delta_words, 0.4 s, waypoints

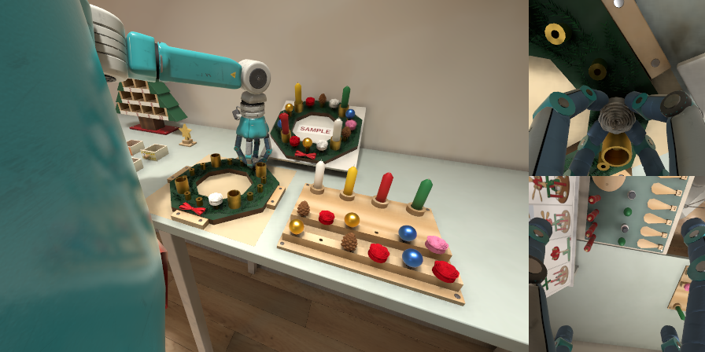R 512 -92 -59, 0 100 0, -55 0 83, 126, tips 0 -73 123, 72 0 123, 0 72 123, -72 0 123. L -30 281 552, -1 100 0, 21 0 98, 24, tips 0 18 123, 19 0 122, 0 -19 123, -18 0 123. Base. Head 57 31. Camera 314, 0 51 86, 100 0 0

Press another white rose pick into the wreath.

Rt500500500i500500500m500500500 L down 1 open 2t500502500i502500500m500498500r498500500 B500500500
